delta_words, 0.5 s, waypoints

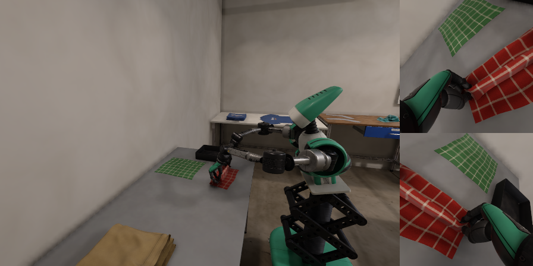R 202 642 1323, 24 97 -11, -89 26 38, 0, tips 16 47 122, 27 55 126, 4 53 125, -12 49 122, -27 50 109. L 109 642 1110, 23 97 -11, 88 -26 -39, 0, tips 17 -49 121, 29 -55 126, 3 -52 125, -12 -47 122, -28 -50 109. Base. Camera 681, 0 29 96, 100 1 0

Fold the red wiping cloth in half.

R left 4 down 6 away 2 tipaway 2 tipleft 5t503524487i493482492m501492496r500500500l500500501 L left 6 down 6 away 2 tipaway 2 tipleft 5t502478488i491517493m501507496r500500500l500499500 B500500500
